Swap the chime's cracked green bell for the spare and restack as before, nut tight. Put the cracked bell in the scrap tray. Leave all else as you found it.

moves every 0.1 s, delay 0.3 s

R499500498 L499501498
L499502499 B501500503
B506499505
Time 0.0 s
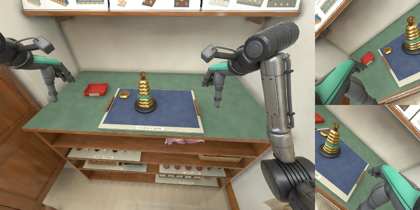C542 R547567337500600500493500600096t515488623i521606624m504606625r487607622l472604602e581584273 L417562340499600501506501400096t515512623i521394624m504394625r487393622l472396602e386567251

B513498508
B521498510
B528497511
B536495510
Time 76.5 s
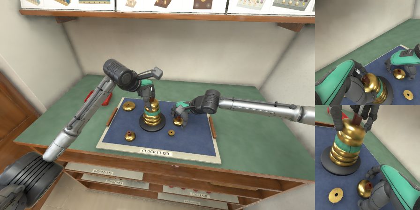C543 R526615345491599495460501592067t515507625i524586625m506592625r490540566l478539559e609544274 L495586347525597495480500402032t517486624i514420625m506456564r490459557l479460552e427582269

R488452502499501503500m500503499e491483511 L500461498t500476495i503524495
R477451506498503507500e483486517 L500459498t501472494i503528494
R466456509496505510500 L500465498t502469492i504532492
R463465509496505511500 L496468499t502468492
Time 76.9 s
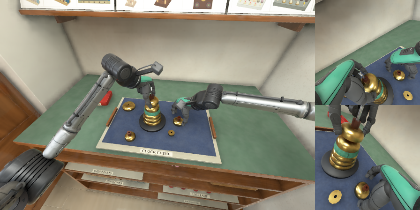C543 R525607345490599495460501592068t515506625i524587625m506591626r490540566l479539560e610541274 L495581347525597495480500402033t516486624i515420625m506455563r490458556l478459551e428580271

R468474508497505509500 L491466498
R479484505498503506500 L479466496500501500500
R490492501 L466471493
L457490492500502500500t502470493i502531493
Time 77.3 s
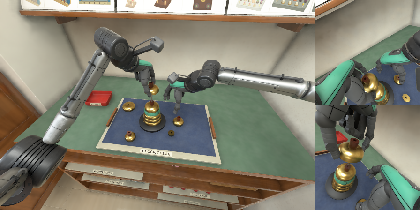C543 R513590349479597492466501594078t515500625i524593625m507593625r490540566l479539560e605536279 L495566347525597495480500402033t515486624i516420625m506455563r490457556l478458551e430573277

L456514492500503500500t502471493i502530493
L462537492t502472494i502529494
L470549494500502500500t502473494i502527494
L477555495500503500500t502474495i503526495
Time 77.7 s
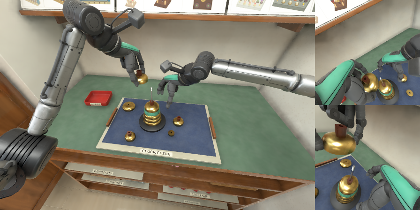C543 R508585350473596490468501595078t515500625i524593625m507593625r490540566l479539560e601535282 L483555345525597495479501402033t515485624i516420625m506455563r490457556l478458551e424569277

L480557495t502475495
L481557495500502500500t502476495i503525495
L481557495500502500500
L482552495t502474494i502528494
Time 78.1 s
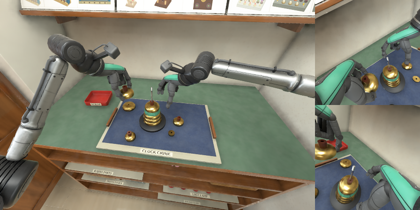C543 R508585350473596490468501595078t515500625i524593625m506593625r490540566l479539560e602535282 L470573343525597494475501403033t515486624i514420625m506455563r490457556l478458551e414580265

L486543496500501500500t502472494i503529494
L491528497
L496513498
hold
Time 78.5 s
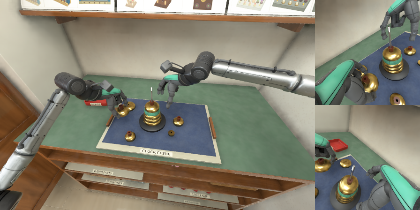C543 R508585350473596490468501595078t515500625i524593625m506593625r490540566l479539560e602535282 L463595342525597493472500404033t516486624i515420625m506455563r490457556l478458551e409587251

L500499498
hold
hold
Rt500499500i499502500m499494499
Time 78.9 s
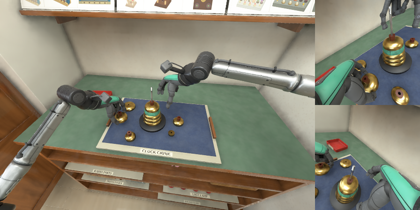C543 R508585350473596490468501595078t515500625i524593625m507593625r490540566l479539560e602535282 L460603342525597493472500404033t516486624i515420625m506455563r490457556l478458551e408589248

Rt500495500i496506500m498474491
Rt500491499i493510499m499459474
Rt500490498i493510498m500459460
Rm500475460
Rt500496499m500491479
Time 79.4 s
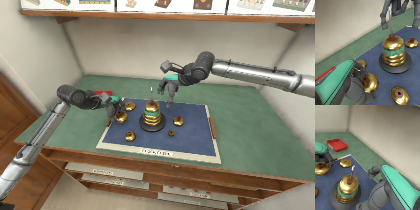C543 R508585350473596490468501595076t515498625i523595625m505585623r490540566l479539560e602535282 L460603342525597493472500404033t516486624i515420625m506455563r490457556l478458551e408589248

Rt500498500m501497492
Rm501500495
hold
hold
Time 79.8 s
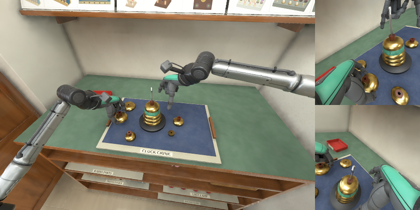C543 R508585350473596490468501595070t515489623i516605624m505544579r490540566l479539560e602535282 L460602342525597493472500404033t516486624i515420625m506455563r490457556l478458551e408589248

Lt501473494
hold
hold
hold
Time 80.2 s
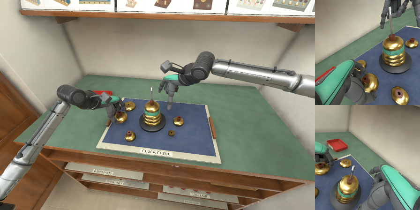C543 R508585350473596490468501595071t515488623i516605624m506544574r490540566l479539560e602535282 L460602342525597493472500404033t515486624i515420625m506455563r490457556l478458551e408589248

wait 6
R491508496t500501501i499494502 L500511498
R483515493t500507501i499489502 L500521498t500476495i503524495
R477518491t500512501 L500525498t500479496i503522496
R478514491t500507501e479506514 L499521498501500500500t500481497i502520497
R479511491i500498500e480504513 L500517498t501482497i502519497e504501504
R482507492500501501500 L500512498t501483498i501518498
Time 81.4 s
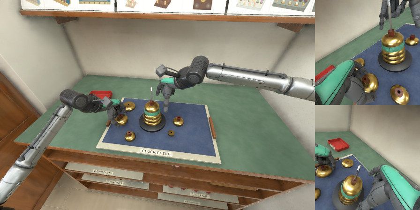C543 R503589349473596490468501595065t515491623i515597626m506544574r490540566l479539560e600536283 L460608342524597493472500404033t515486624i515420625m506455563r490457556l478458551e408590246

R489504494t500500499 Li501517498
R496502497500500500500t500503500 Lt502483498
R500501498t500504501i500496501l500500499 Li501516498
Rt500501500i500499500l500499500 Lt502484498
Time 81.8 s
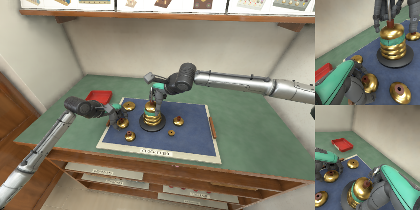C543 R496592346473596490469501595057t515497624i515594626m506544574r490540566l479539560e595537286 L461614342524597494472501404034t514486624i516420626m506455563r490457556l478458551e408591244

Rt500502500i500498500
Rt500499499i500502499 L500501498t501492499i501508499
Rt500505500i500496500 Lt499500500i500501500
Rt500510500i500490500l500501500 Lt500501500i500499500
Rt500512500i500489500 Lt500502500i500499500
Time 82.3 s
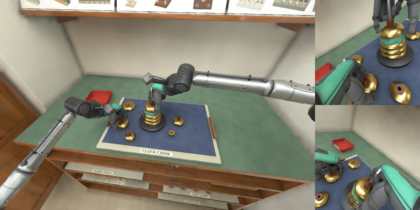C543 R495593346473596490468501595053t515500625i515592626m506544574r490540566l479539560e594538287 L460614342524597494472501404034t515486624i515420626m506455563r490457556l478458551e408591244

Rt500510500i500491500 Lt500503500i500499500
Rt501508500i501493500m500500499r500500499l500500499 Lt500504500i500498500
Rt501519498i502481498m500500497r500500497l500500497 Lt500510500i500492500m500501504r500502504l500501503
Rt502530495i503470494l501500497 Lt500511500m500500506
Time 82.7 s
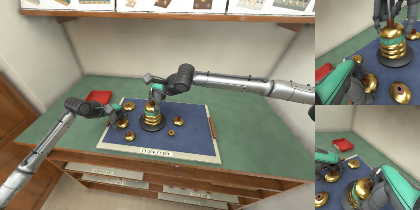C543 R495593346473596490468501595041t515508625i515584626m506544574r490540566l479539560e594538287 L460614342524597494472501404036t514487624i515417626m506455563r490457556l478458551e408591244

Rm500500497r500500497 Lt501511500i500496500m500500506r500502507l501502506
Rt502532493i503467492m500500497r500500497l501501498 Lm500500506l501501503
Rm500500497l501501498 Lm500501505l500500502
Rm500500497r500500497l500500498 Lt500498500i500501500m500501504r500500502l501501503
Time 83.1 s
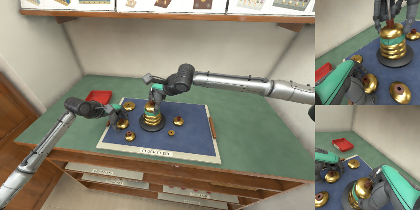C543 R495593346473596490468501595038t515510625i515583626m506544572r490540564l478539557e594538287 L460614342524597494472501404046t514494624i515410626m506456566r490458558l478459553e408591244

Rm500500497r500500497l500500498 Lt500496500r500500502
Lt500495500m500500501l501501503
Rt502530495i503471494m500500497r500501497l500501498 Li500503500r500501502
R500499498t502526496i502474495m500500497l500501498 L500499499t500485500i501515500m500500498r500500499l500499499
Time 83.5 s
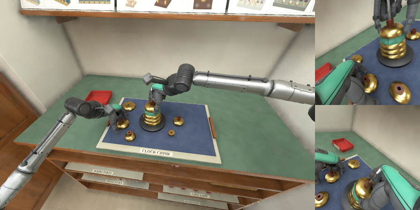C543 R495593346473596490468501595037t515510624i515582625m506544568r490540561l479540555e594538287 L460614342524597494472501404052t515501624i515410626m506457573r490459563l478460556e408591244

R500492498t502524497i502476496 L500489499t500499500i500499500m500500501r500500501l500500501
R500483498t502523497i502477496m500501498r500501499l500501498 L501477499t500504500i500493500
R500469497t502522497i503478497 L504464500t500514500i500484500
R500459497t502523497r500501499 L510459502t500510500
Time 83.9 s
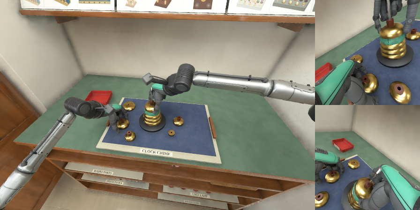C543 R495593346473596490468501595038t515510624i515582625m506544565r490541558l478541552e594538287 L460614342524597494472501404043t515494624i515415626m506457573r490460565l479461559e408591244

R500456497t502528496i502473495r499501499e492484504 L521463506499498499500
R500460498t502532494i502469493r499502499e492486504 L532471510499496498500
R500467498t503533494i503468493e491487504 L539478512499495497500i500501500
R502471498 L540481512499496498500
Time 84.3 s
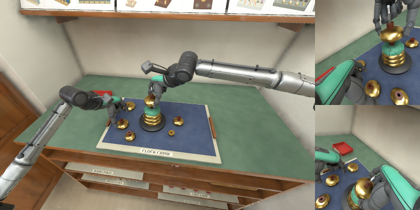C543 R495582346473596490468501595038t515510624i516582626m506545563r490541557l478542551e594534286 L462601342524597494472501404056t515501625i515404626m506457575r490459566l479461560e408588249

R512471498500501500500t503532494i504469493 L533485510500496498500
R524471499500503500500 L524489506
R538474499500504500500t503531494 L513494502
R548480500500505500500
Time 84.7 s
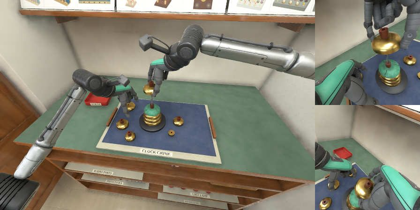C543 R495568346473596490468501595038t515510624i516582626m506545563r490543556l478542551e594527286 L476591347528596493477500403058t515503624i515404626m506457575r490459566l479461560e417586260

R554491500499506500500i502470494 L500501499500499500500
R555502500499506500500e524507480
R552516500500506500500t502529495i502471494e522511480
R549527501500507500500t502528495i503472494e518513482
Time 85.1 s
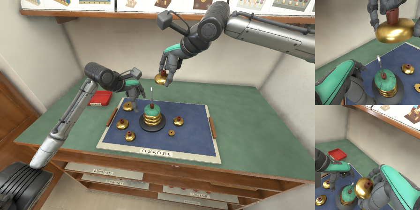C543 R509558347473596492473500596038t515510624i516582626m506545563r490543556l478542551e602525280 L483588350529596494479500402058t515503624i515404626m506457575r490459566l479461560e422585264

R544536500500507499500t502527496i503473495e514515485
R540541500499507499500t502526496i503474495e511515487
R538544500499506500500i503475495e508516490
R535541500500505500500i503475496e506512491
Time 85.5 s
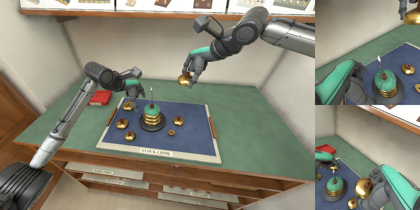C543 R530562348471596494482501598038t515510624i514582625m506545563r490543556l478542551e614528269 L483588350529596494480500402058t515503624i515404626m506457575r490459566l479461560e422585264

R530537499500505499500t501525496
R522525499
R512515498500502500500
Rt502527496i503472495
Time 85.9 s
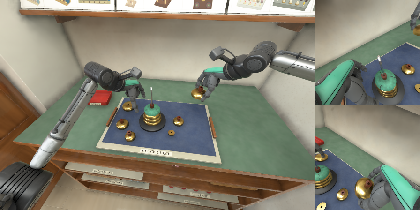C543 R545579349471596496491502600038t515510624i514582625m506545563r490543556l478542551e621534260 L483588350529596494480500402058t515503624i515404626m506457575r490459566l479461560e422585264

R500500498
hold
Rt502528495
L504503497
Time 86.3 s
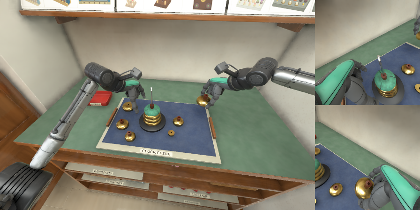C543 R551586349471596497494502600038t515510624i515582625m506545563r490543556l478542551e622536257 L483588350529596494480500402058t515503624i515404626m506457575r490459566l479461560e422585264

Rt502529495i504471494 L513510495
L520515494
Ri503471494 L523515494
Rt502531494i502469493 L522513494
Rt503532494 L520510494
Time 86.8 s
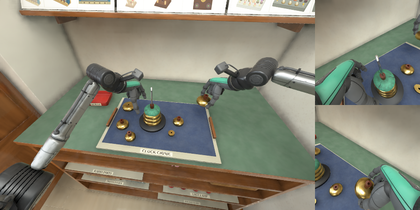C543 R551586349472596497494502600038t515510624i515582625m506545563r490543556l478542551e623536257 L485590349529596494480500402058t515503624i515404626m506457575r490459566l479461560e423586264

L515506494
Rt503531494
Rt503530495i503470494
hold
